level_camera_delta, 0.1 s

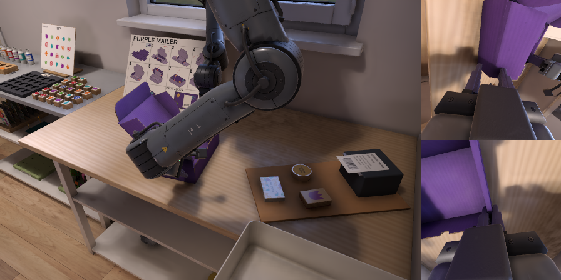R -11 568 915, 3 100 5, 34 -6 94, 10. L -91 543 691, 22 77 60, 26 -64 72, 40. Base. Camera 619, -2 55 83, 100 3 0

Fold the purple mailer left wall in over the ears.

R501504501502500500498 L504503511490500504494 B500500500
